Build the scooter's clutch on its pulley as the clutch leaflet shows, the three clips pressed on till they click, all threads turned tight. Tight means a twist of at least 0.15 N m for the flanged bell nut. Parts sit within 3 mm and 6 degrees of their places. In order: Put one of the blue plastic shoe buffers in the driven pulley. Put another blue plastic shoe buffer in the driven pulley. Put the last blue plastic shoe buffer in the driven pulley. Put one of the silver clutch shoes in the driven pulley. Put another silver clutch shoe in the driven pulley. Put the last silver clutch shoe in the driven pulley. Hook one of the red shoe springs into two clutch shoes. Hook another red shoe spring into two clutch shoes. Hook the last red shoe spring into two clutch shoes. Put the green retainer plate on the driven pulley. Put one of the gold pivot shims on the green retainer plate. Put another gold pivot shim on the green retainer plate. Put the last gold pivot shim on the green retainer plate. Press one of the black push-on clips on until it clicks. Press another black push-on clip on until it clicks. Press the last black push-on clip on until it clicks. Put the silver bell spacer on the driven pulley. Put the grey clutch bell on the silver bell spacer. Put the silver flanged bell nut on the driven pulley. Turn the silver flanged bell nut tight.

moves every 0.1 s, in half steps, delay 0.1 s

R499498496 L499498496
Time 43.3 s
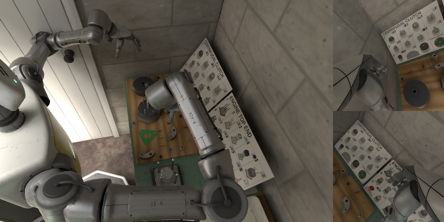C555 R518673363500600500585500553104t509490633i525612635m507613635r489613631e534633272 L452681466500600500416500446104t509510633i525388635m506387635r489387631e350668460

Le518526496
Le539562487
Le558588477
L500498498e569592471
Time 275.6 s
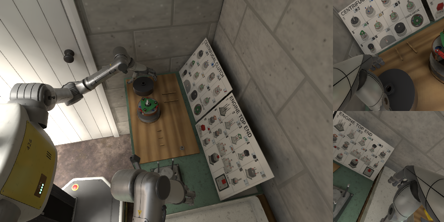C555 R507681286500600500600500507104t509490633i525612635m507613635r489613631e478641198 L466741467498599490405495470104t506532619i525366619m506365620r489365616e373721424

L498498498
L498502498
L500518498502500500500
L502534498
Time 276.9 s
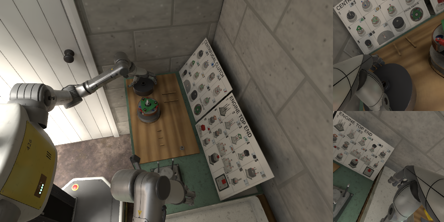C555 R507681286500600500600500507104t509490633i525612635m507613635r489613631e478641198 L466748467498600491405496470104t506531622i525367621m506367622r489366617e372723422

Lt500496503i500505504m500505504r500505504
Li500504504m500504504r500505504
Lt500498501i500505504m500501500r500505504
Lt500498500i500500499m500499499r500505504
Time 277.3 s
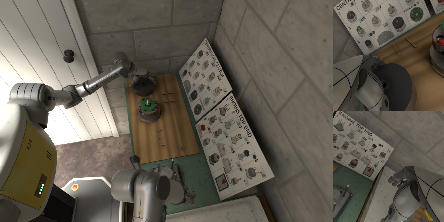C555 R507681286500600500600500507104t509490633i525612635m507613635r489613631e478641198 L466748467498600491405496470104t507526626i525372625m506371626r489373623e372723422

L498498498500500502500t500498500r500505504
Lt500497500r500506504
Lt501496501i500499500r500501500
Lt501496502i500499500
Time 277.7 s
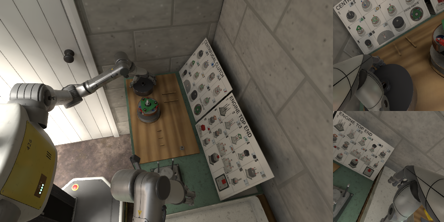C555 R507681286500600500600500507104t509490633i525612635m507613635r489613631e478641198 L466748467497600491405495470104t507522627i525372624m506370625r489377627e372723422

Lt501496502
L498498498t500496501i500503501m500502501
Lt499487503i500508503m500505501r500502500
Lt499479505i499512505m500508502r500503501
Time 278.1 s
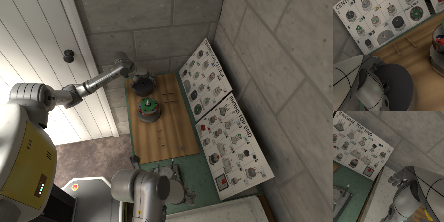C555 R507681286500600500600500507104t509490633i525612635m507613635r489613631e478641198 L466748467497600491405495470104t508517628i525374625m506373625r489376625e372723422

Lt499478505i499511504r500504501
Lt499477505i499512505m500508503
Lt499477505
Lt499478505
Lt499477504m500507502
L498494498t499477504
L498488498t499477505
L500470498t499478505
L500444498t499478505
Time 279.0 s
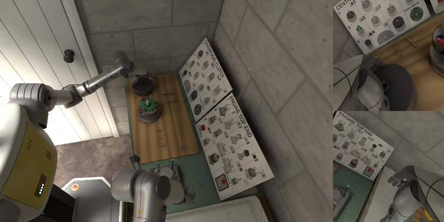C555 R507681286500600500600500507104t509490633i525612635m507613635r489613631e478641198 L466748467497600491405495470104t508516629i525375626m506373626r488377625e372723422

L499416496502506500500t499478505
L498394496502516500500t498478504r501504502
L502386484500524500500t498477505e520456546
L506392465500530500500t498477505
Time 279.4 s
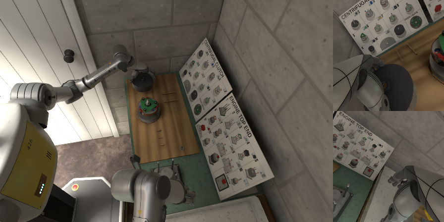C555 R507681286500600500600500507104t509490633i525612635m507613635r489613631e478641197 L466731467497600492403495476104t508516629i525375626m506374626r489377625e374716430

L513410440500534500500t498478504r500506502
L516430419500536500500t498478504i499511504
L518450403498536500500t498477504
L519464395498538500500t498478505
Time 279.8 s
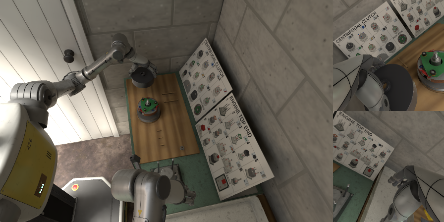C555 R507681286500600500600500507104t509490633i525612635m507613635r489613631e478641197 L469716454495600493400495500104t508516629i525375626m506374626r488377626e378711435

L520472391498536498500t498477505r501505502e534502498
L520476391500532498500t498477505e525492507
L521480395498528500500t498477505i499510504e518480516
L518482403498520500500t498477505r501506502e522484513
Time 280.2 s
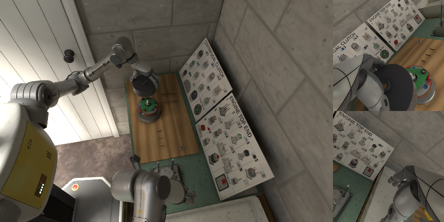C555 R507681286500600500600500507104t509490633i525612635m507613635r489613631e478641198 L473712433493600495403495523104t508517629i525375627m506374626r489377626e382709436

L513494424498512500500t498477504
L508512451t498477504
L503516477498502498500t498477504
L499508492t498478504
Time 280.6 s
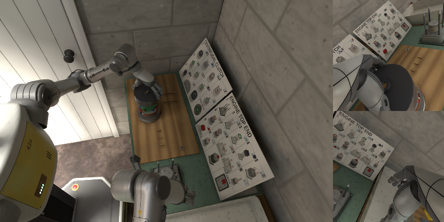C555 R507681286500600500600500507104t509490633i525612635m507613635r489613631e478641198 L476713420492600495405494531104t508516629i525375627m507374626r489377626e384710435

Lt498478505
Lt498477505
Lt498477504
L498496496t498477504
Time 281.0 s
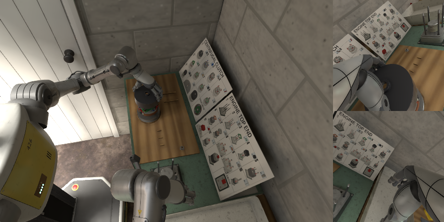C555 R507681286500600500600500507104t509490633i525612635m507613635r489613631e478641198 L476714419493600494405495531104t508516629i525375627m507374626r489377626e384710435

L498500496500500498500t498477504
L498510498t498477504
L498522498t498477504r501507502
L498532498t498477504i499510503
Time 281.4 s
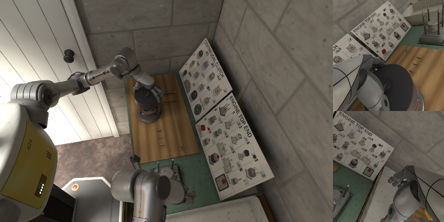C555 R507681286500600500600500507104t509490633i525612635m507613635r489613631e478641198 L476717419493600494405496531104t508516628i525375627m507374626r489377626e382712434

L498538498502500498500t498477504
L498534498t498477504r501506502
L498526498t498477505
L498520498t498477505
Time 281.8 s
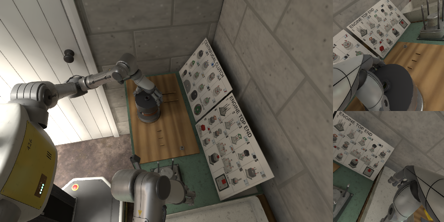C555 R507681286500600500600500507104t509490633i525612635m507613635r489613631e478641198 L476725419494600494405496531104t508516628i525375626m507374626r489377626e379715431

L498518496t498477505
L498516496t498476504
L498512498t498476504i499509503m500506501
L498510498t498476504
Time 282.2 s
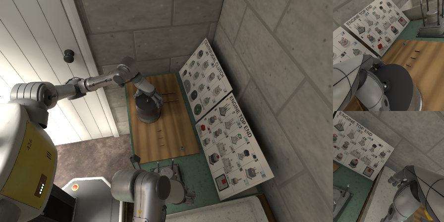C555 R507681286500600500600500507104t509490633i525612635m507613635r489613631e478641198 L476730419494600494405496531104t508516628i525375626m507374626r489377626e378717429

L498506498t498477505e505508491
L498504498t498477505
L498502498t498477505r501507502
L498500496t498477505
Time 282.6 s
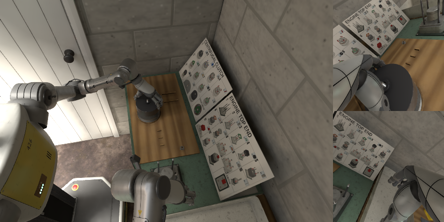C555 R507681286500600500600500507104t509490633i525612635m507613635r489613631e478641198 L476732419494600494405496531104t508516629i525375626m507373626r489377626e377718428

Lt498477505
Lt498477505
L498494498t498476505
Lt498476504
L498496498500500500500t499488503i499505502m500503501r500503501
Lt500501500i500501500m500501500r500501500
